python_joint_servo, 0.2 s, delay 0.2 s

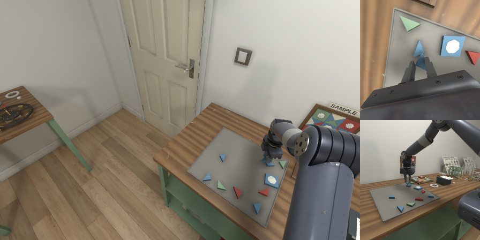R joints -18 64 57 -7 57 75, 637 160 64, 7 -9 -99, -81 -59 -1, 27. Torso joints 541. Base. Camera 4 207 771, 55 46 -70, 65 -76 0
arm.servo_j([-0.308, 1.116, 0.990, -0.123, 0.998, 1.314])
arm.gripper.move(0.027)
torso.move(0.541)
base.move(0.000, 0.000, 0.000)

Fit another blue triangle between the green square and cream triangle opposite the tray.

arm.servo_j([-0.126, 1.170, 0.875, -0.126, 1.063, 1.343])
arm.gripper.move(0.022)
